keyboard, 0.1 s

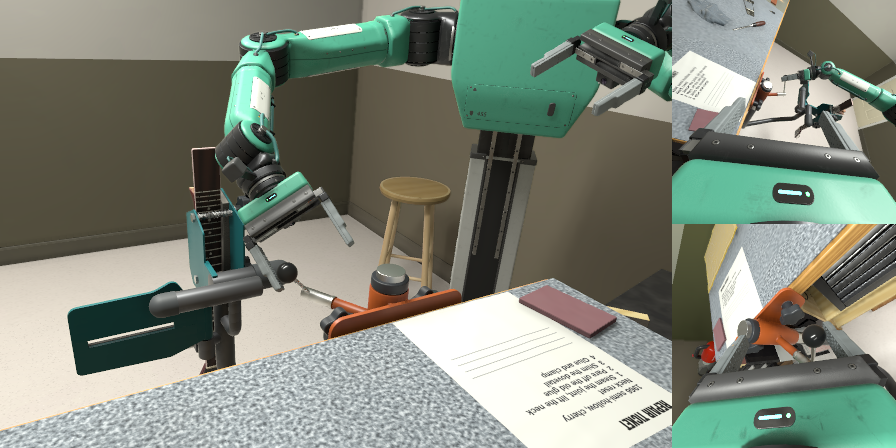R -17 325 653, 55 61 -58, -81 56 -18, 110. L 347 73 764, -82 46 -33, -51 -33 80, 110. Camera 1309, 2 38 93, 100 -6 0

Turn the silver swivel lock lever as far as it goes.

R> d3 r3 w7 k2 q3 j2
